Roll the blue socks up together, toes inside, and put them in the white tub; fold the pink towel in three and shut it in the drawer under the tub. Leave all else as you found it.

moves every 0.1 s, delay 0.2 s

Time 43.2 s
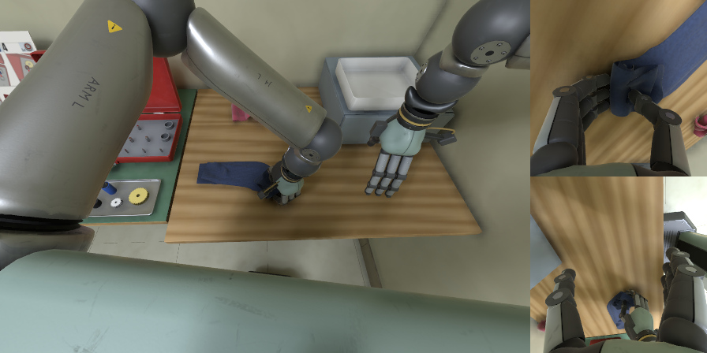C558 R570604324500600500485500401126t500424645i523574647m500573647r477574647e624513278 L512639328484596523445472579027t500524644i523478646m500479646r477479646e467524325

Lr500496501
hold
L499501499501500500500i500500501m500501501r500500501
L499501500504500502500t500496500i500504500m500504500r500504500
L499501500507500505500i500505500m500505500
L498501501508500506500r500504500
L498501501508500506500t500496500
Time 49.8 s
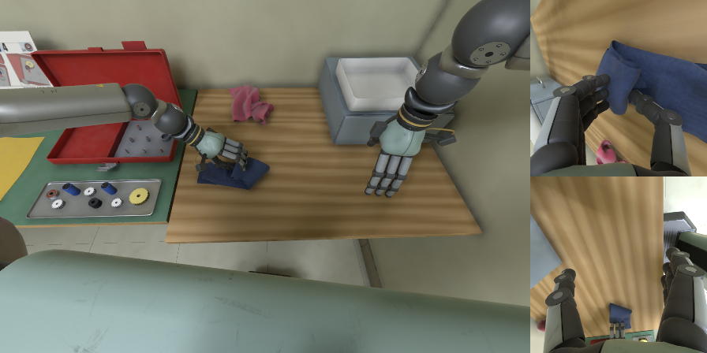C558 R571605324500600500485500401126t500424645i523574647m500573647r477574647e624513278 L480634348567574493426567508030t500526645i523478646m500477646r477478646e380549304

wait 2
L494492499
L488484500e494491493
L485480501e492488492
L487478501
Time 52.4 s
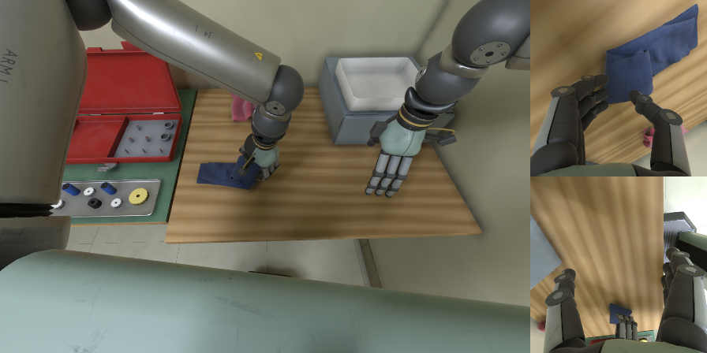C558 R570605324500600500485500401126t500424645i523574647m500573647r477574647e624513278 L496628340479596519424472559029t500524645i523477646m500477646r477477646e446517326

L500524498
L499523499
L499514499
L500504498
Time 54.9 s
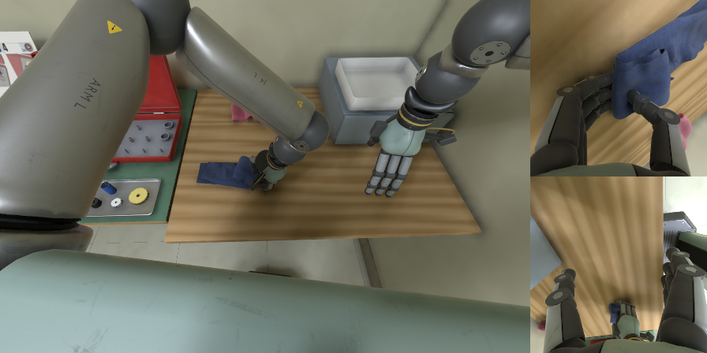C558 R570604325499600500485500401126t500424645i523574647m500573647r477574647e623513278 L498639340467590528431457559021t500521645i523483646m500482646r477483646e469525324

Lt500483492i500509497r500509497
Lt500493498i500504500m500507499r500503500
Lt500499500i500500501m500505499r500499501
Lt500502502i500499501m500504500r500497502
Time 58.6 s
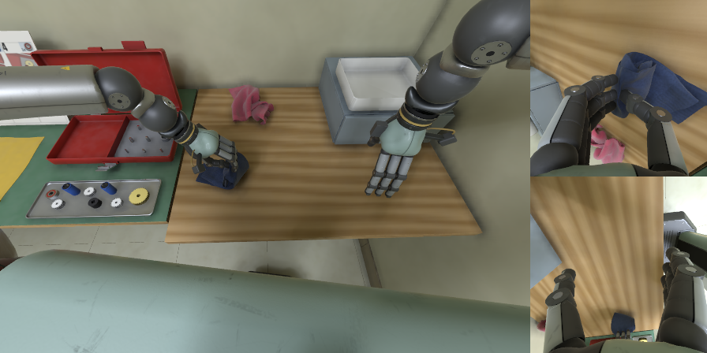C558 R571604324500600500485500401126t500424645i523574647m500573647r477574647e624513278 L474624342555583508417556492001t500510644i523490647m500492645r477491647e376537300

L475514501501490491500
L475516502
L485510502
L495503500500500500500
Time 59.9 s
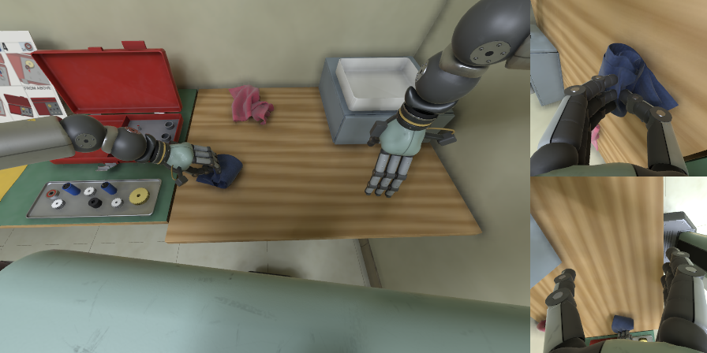C558 R571604324500600500485500401126t500424645i523574647m500573647r477574647e624513278 L461632344566572522432569477001t500510644i523490647m500492645r477491647e363549279

Lt500506501i500497500m500494502r500496500
Lt500511501i500493500m500489502r500492500
Lt500516501i500490500m500484502r500490500
Lt500513500i500490500m500487501r500489500
Lt500507500m500494500
Lr500496500
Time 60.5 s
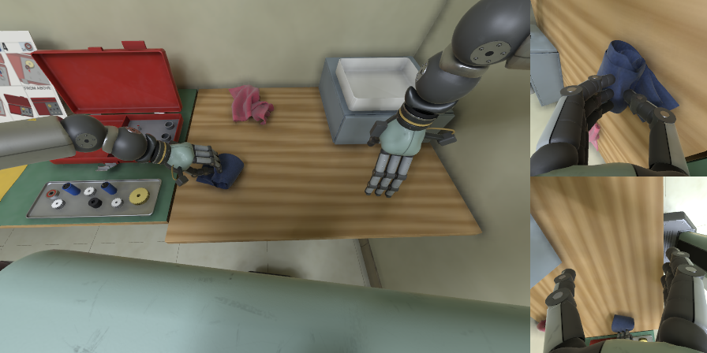C558 R571604324500600500485500401126t500424645i523574647m500573647r477574647e624513278 L461632344566572522432569477023t500521645i523483647m500480647r477483647e363549279

hold
hold
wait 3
L494492497
L488485494
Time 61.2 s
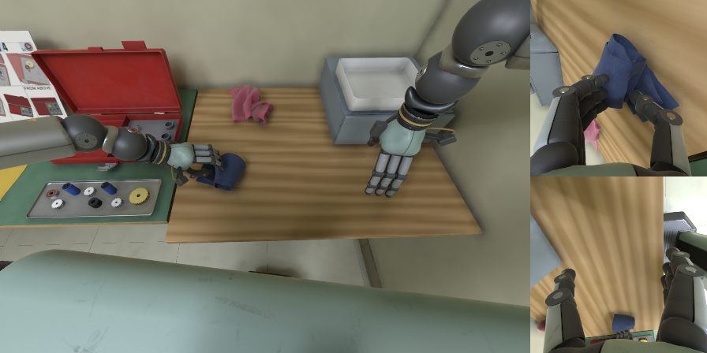C558 R571604324500600500485500401126t500424645i523574647m500573647r477574647e624513278 L461632344566572522432569477031t500525645i523478647m500477647r477477647e363549279

L486481493
L487479494
L492470497
L497465499
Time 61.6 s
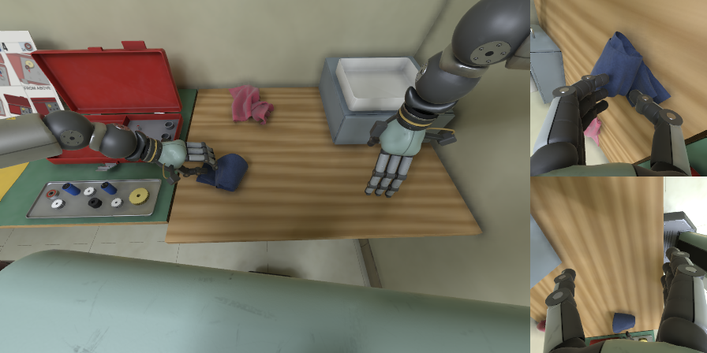C558 R571604324500600500485500401126t500424645i523574647m500573647r477574647e624513278 L456626342566572522432570477031t500525645i523478647m500477647r477477647e360548271

L500477499
L500491499
hold
hold
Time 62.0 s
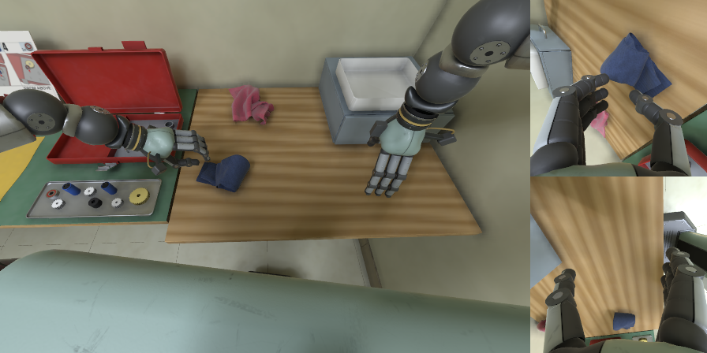C558 R571604325500600500485500401126t500424645i523574647m500573647r477574647e624513278 L454615342566572522432569477031t500525645i523478647m500477647r477477647e359548268

hold
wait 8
L510502500500505510500t500501500i500498500m500499500r500498500e508486527
L519505500501511519500
L523506502501512523500
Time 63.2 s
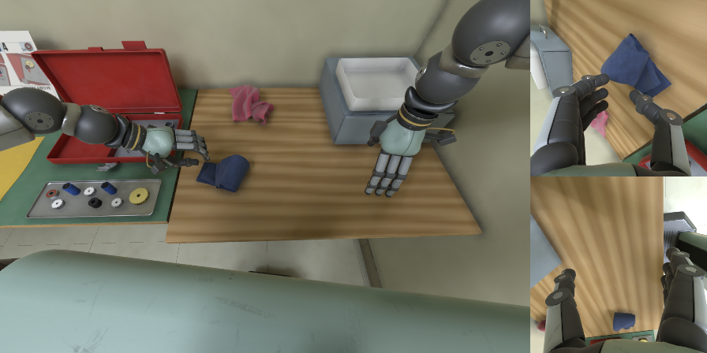C558 R571604325500600500485500401126t500424645i523574647m500573647r477574647e624513278 L454615342566572522432570477031t500525645i523478647m500477647r477477647e359548268

L523507501501512524500
L523506500501512523500
L522507499501512523500
L522507500501512523500
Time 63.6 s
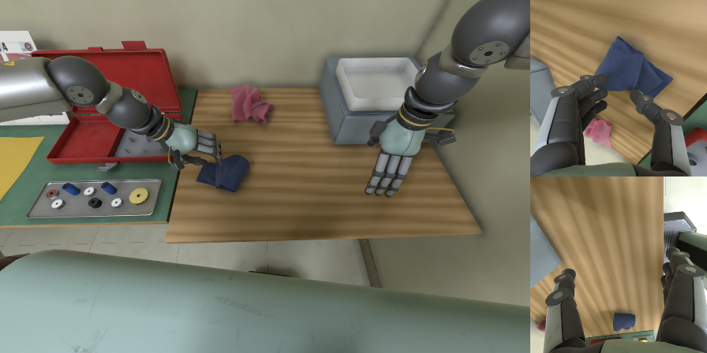C558 R571604325500600500485500401126t500424645i523574647m500573647r477574647e624513278 L463618342543589513411544492032t500526645i523476647m500476647r477476647e371536292

L522506500500512523500e571473548
L523507500500513523500e578477542
L523507500501513523500e582483534
L523508499501512523500e585485525
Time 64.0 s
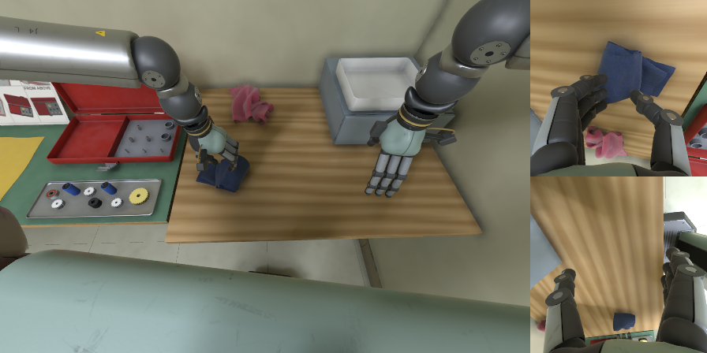C558 R571604324500600500485500401126t500424645i523574647m500573647r477574647e624513278 L472622342513599509401512509032t500526645i523476647m500476647r477475647e397524314

L522509499501512522500e589485515
L518511499501511519500e582488505
L513513499501508516500e569495499
L508517499500505509500e544506500
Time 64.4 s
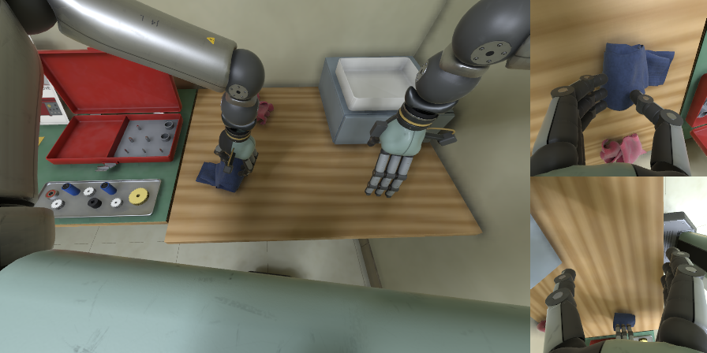C558 R570604324500600500485500401126t500424645i523574647m500573647r477574647e624513278 L482626342477597511408475530032t500526645i523476647m500476647r477475647e441516325

L503521499e519513503
L499523499
L498522499
L500513499
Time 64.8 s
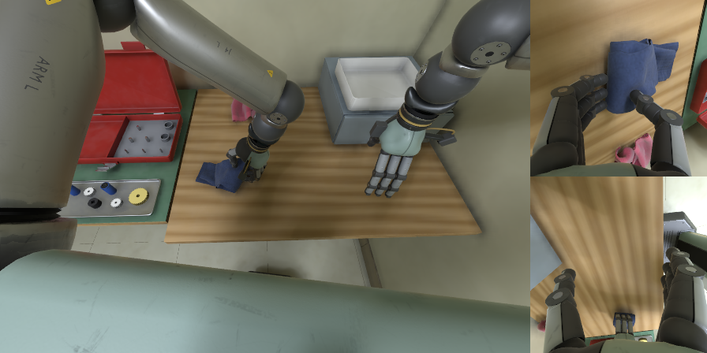C558 R570605324499600500485500401126t500424645i523574647m500573647r477574647e623513278 L485633342467593513414464535032t500526645i523476647m500476647r477475647e453518326

L500504499501500500500
L499502499
Lt500500499i500498500m500498500
Li500497500m500497500r500497500
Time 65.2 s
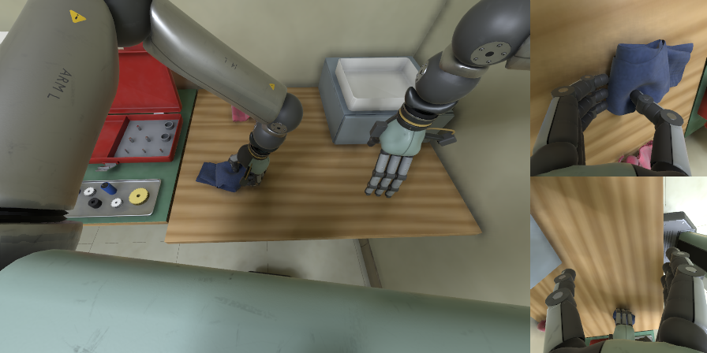C558 R570604324499600500485500401126t500424645i523574647m500573647r477574647e624513278 L485639342467593513413464535031t500526645i523477646m500477646r477477646e455522327

Lt500497500i500501501m500500501r500500501
L498502499501500503500t500495500i500504501m500503501r500503501
L498502500502500506500
L498502500503500508500t500499500i500501500m500500501r500499500
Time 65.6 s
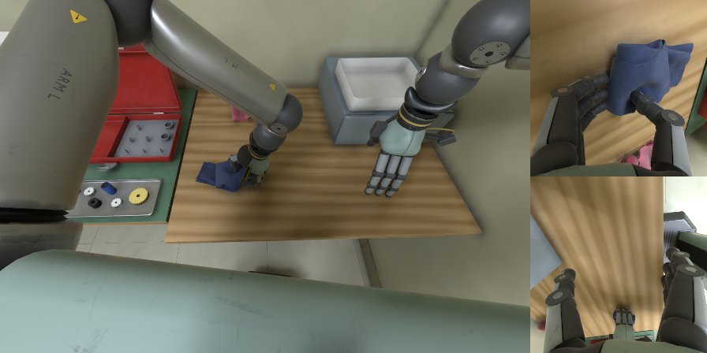C558 R570605324500600500485500401126t500424645i523574647m500573647r477574647e624513278 L485639342467593513413464535031t500526645i523477646m500477646r477477646e455522327

L497502500503500507500t500487496i500506498m500506498r500506498
L497501500502500504500t500476490i500512496m500511496r500511496
Lt500474488i500513495m500513495r500513496
L498500499t500484493i500509497m500509498r500508498
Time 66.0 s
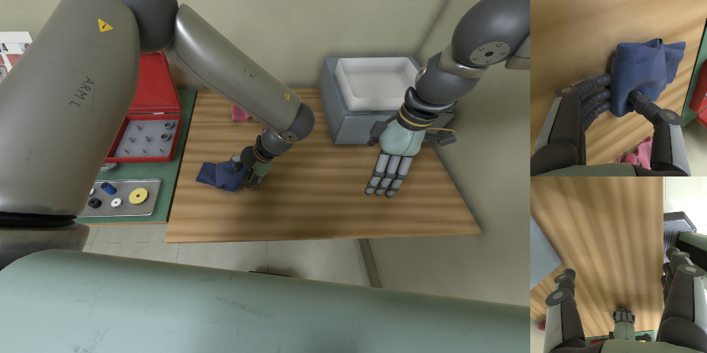C558 R570605324499600500485500401126t500424645i523574647m500573647r477574647e623513278 L485639342458589517417455534023t500522644i523482646m500481646r477481646e462524326

Lt500494499i500503500m500506500r500502501
Lt500499500i500500501m500504500r500499501
Lt500501501i500499501m500503500r500499501
Lt500492500i500502502m500514496r500502502
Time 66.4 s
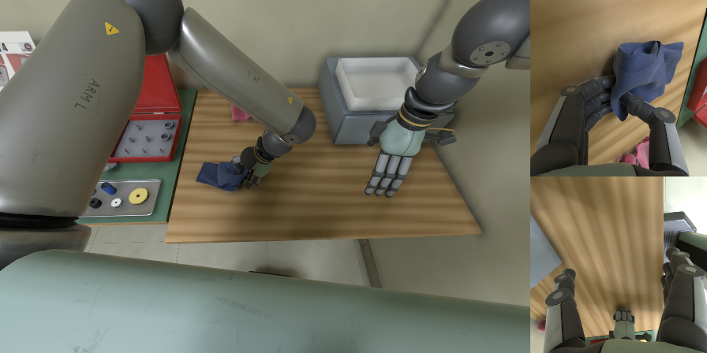C558 R570604324500600500485500401126t500424645i523574647m500573647r477574647e624513278 L485640342457589517418454533006t500510641i523489644m500485645r477489644e463524326

Li500502502
hold
Lt500492498
hold
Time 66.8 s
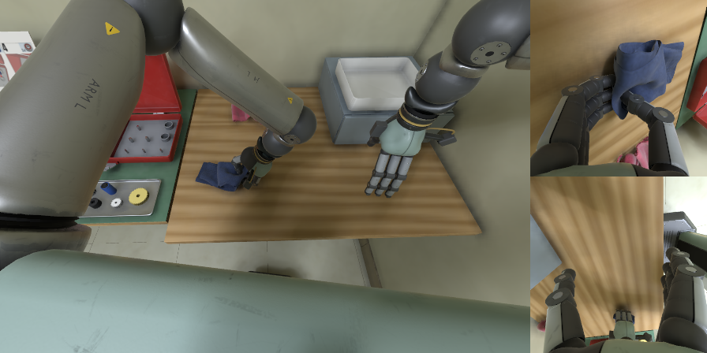C558 R570604324499600500485500401126t500424645i523574647m500573647r477574647e624513278 L485640342457588517418453533006t500511643i523488647m500487646r477488647e463524326

hold
hold
L498500499500500500500
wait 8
L494488500496500490500
L490475500492499479500
L486471501490499475500
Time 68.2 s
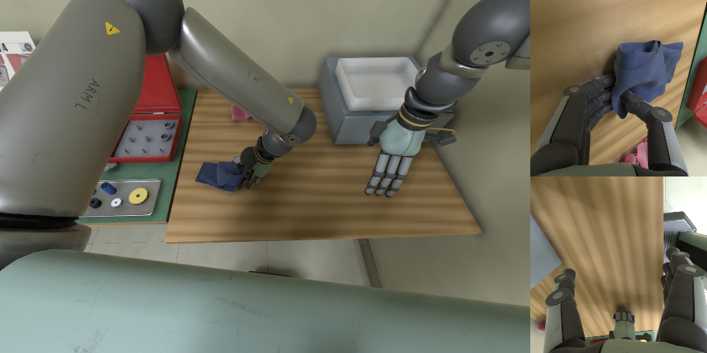C558 R570605324499600500485500401126t500424645i523574647m500573647r477574647e623513278 L484637342461591515416458534005t500510644i523489647m500487647r477489647e457522326

L485473501490499475500e414486489
L485478501492495475500e417496483
L484483501493491476500
L481486501493490476500
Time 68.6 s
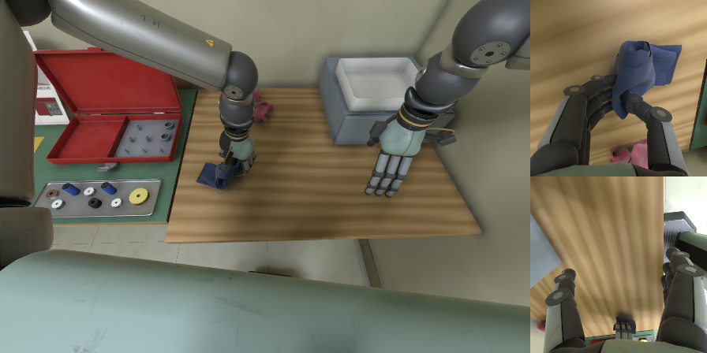C558 R571604324500600500485500401126t500424645i523574647m500573647r477574647e624513278 L480627343493600503407492535005t500510644i523489647m500487647r477489647e429515324

L479489502494490476500
L478494502494490477500e435534467
L477499502495489477500e442538463
L475504503497488477500e450537459
